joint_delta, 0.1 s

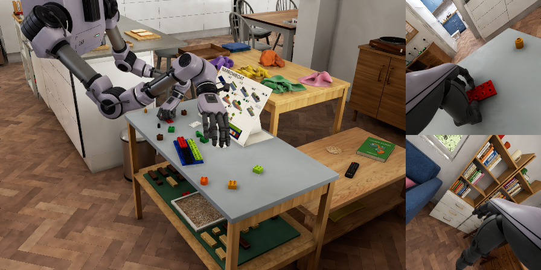R joints 42 5 84 139 93 -141, 663 -347 340, 5 -28 -96, 52 -81 27, 96, tips 15 -12 123, 26 105 124, 5 106 125, -16 106 122, -40 102 103. L joints -6 32 80 59 -101 -134, 242 428 -2, 0 0 -100, 61 80 0, 15, tips 15 -25 108, 23 -66 109, 5 -43 67, -11 -40 59, -27 -38 54. Torso joints 615. Base. Camera 840 -1327 869, -20 87 -46, 97 23 1

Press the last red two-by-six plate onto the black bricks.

Rt500500500 L481512544521502536485t500497499i499504499m500499498r500500499l500500499 B500500500
